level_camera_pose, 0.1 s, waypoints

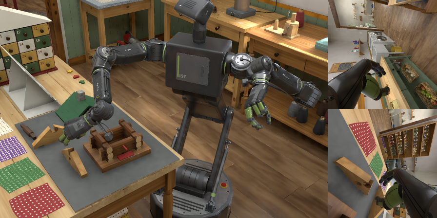R -380 921 1198, -37 79 49, -80 -1 -60, 39, tips 15 20 124, 24 74 126, 6 73 125, -10 40 66, -21 39 59. L 360 739 1061, 42 71 -57, 81 0 59, 35, tips 15 -22 124, 24 -72 126, 6 -72 125, -10 -40 66, -21 -39 59. Base. Camera 1049, 0 54 84, 100 0 0
R405730550463579549420499440039t500500500i500500500m500500500r500500500l500500500 L590685515542571443581500559035t500500500i500500500m500500500r500500500l500500500 B500500500

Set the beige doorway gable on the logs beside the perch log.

R401735548462578550420500441038t500499500m500499500r500500499 L590685515541571443581500558036m501499500
